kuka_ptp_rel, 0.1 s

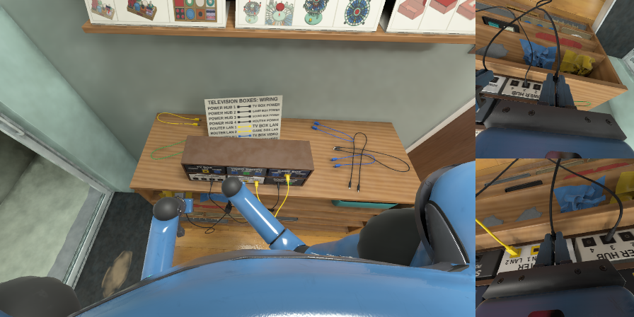R joints -32 -3 98 -17 -78 46, 450 -57 43, 38 -9 -92, 22 97 0, 9. L joints -13 -20 123 -1 -80 3, 389 152 101, 39 -6 -92, 17 99 1, 10. Torso joints 742. Base. Camera 98 -12 873, 52 -9 -85, -17 -99 0

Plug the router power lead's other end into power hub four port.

R: PTP_REL {A1 0.18, A2 0.04, A3 -0.19, A4 0.05, A5 0.19, A6 -0.13}
R: GRIP(0.0)
L: GRIP(0.0)
